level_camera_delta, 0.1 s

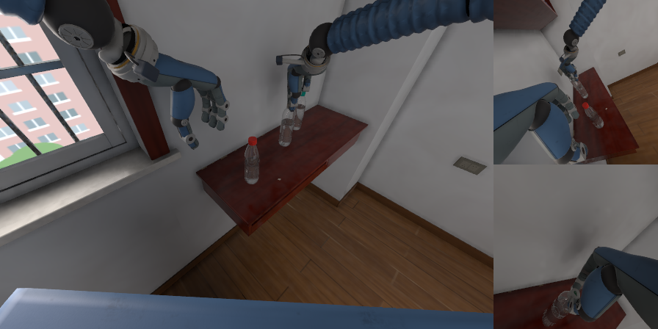R 193 382 793, 0 99 10, 5 -10 99, 11, tips 26 49 197, 29 99 199, 11 72 101, -18 68 91. L -112 298 451, 4 100 7, -57 8 -82, 70, tips 26 -27 198, 37 -123 200, 7 -123 200, -22 -124 194. Camera 1439, 0 69 73, 100 0 0

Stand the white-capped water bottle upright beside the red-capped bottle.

R467499439498500500489t504523493i503478493m500500500r500500500 L500499500500500500501t500500500i500500500m500500500
